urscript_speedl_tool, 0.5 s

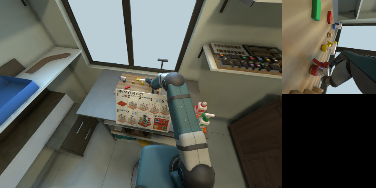R 111 757 746, 45 66 60, -80 0 60, 11, tips 15 28 124, 15 65 126, 7 44 71. Base. Camera 825, 0 79 61, 100 0 0

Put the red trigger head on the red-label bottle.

speedl(in_tool([-0.003, 0.000, -0.001, 0.10, 0.25, 0.11]), a=5)
rq_move(225)
set_thumb([0.000, 0.000, 0.000])
set_index([0.000, 0.000, 0.000])
set_middle([-0.002, 0.000, 0.006])
set_base([0.000, 0.000, 0.000])
